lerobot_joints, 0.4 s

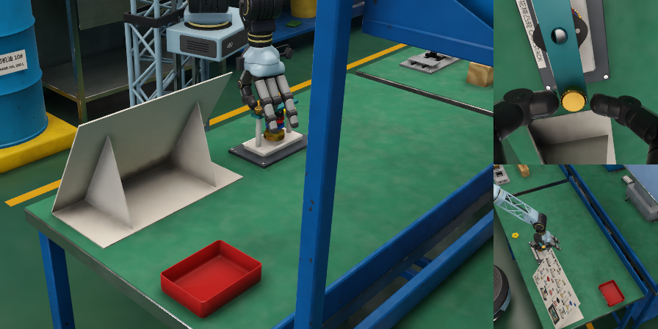R joints 57 29 12 105 -7 45 -12, 498 -480 977, 3 -1 -100, 87 -49 3, 30, tips 0 -29 157, 30 108 170, 0 25 160, -30 107 170. Torso joints 485. Base. Camera 1174 -1846 1640, -41 78 -47, 88 47 2
{"j1.pos": 56.8, "j2.pos": 29.4, "j3.pos": 11.6, "j4.pos": 104.7, "j5.pos": -7.3, "j6.pos": 45.0, "j7.pos": -12.2, "grip.pos": 20, "thumb_x.pos": 0.0, "thumb_y.pos": -28.9, "thumb_z.pos": 157.2, "index_x.pos": 30.3, "index_y.pos": 107.5, "index_z.pos": 169.9, "middle_x.pos": 0.0, "middle_y.pos": 24.7, "middle_z.pos": 160.0, "ring_x.pos": -30.3, "ring_y.pos": 107.4, "ring_z.pos": 170.4, "t1.pos": 484.8, "forward.pos": 0.0, "left.pos": 0.0, "turn_left.pos": 0.0}

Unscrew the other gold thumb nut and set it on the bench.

{"j1.pos": 47.9, "j2.pos": 28.8, "j3.pos": 0.7, "j4.pos": 105.1, "j5.pos": -1.3, "j6.pos": 44.6, "j7.pos": 27.4, "grip.pos": 20, "thumb_x.pos": 0.0, "thumb_y.pos": -28.5, "thumb_z.pos": 157.4, "index_x.pos": 30.3, "index_y.pos": 123.2, "index_z.pos": 158.1, "middle_x.pos": 0.0, "middle_y.pos": 24.8, "middle_z.pos": 159.8, "ring_x.pos": -30.3, "ring_y.pos": 125.0, "ring_z.pos": 156.9, "t1.pos": 484.7, "forward.pos": 0.0, "left.pos": -0.1, "turn_left.pos": 0.0}
